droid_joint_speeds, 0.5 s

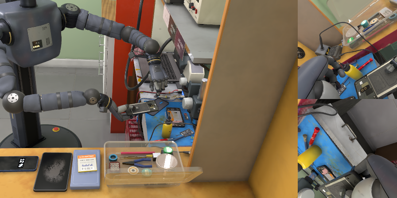R joints 56 16 -68 79 -128 35 -4, 660 107 858, 52 85 9, 16 0 -99, 1, tips 15 38 124, 19 55 126, 4 53 126, -12 49 120, -28 50 109. L joints 71 41 -61 80 72 -57 -2, 691 192 924, 15 -6 -99, -81 57 -16, 31, tips 16 -15 109, 16 -79 110, 6 -44 74, -10 -40 66, -21 -39 60. Torso joints 612. Camera 1371 -853 1711, -47 69 -55, 78 61 10

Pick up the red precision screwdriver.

[-0.11, 0.67, -0.02, 0.78, 0.28, -0.04, -0.24, 1.00, 0.000, 0.000, 0.000, 0.000, 0.000, 0.000, 0.000, 0.000, 0.000, 0.000, 0.000, 0.000, 0.000, 0.000, 0.000, 0.10, -0.14, -0.18, 0.11, -0.43, -0.04, 0.36, 0.86, 0.001, -0.016, 0.000, 0.004, 0.021, -0.001, 0.000, -0.001, -0.003, 0.000, 0.000, -0.003, 0.000, 0.000, -0.002, 0.000]
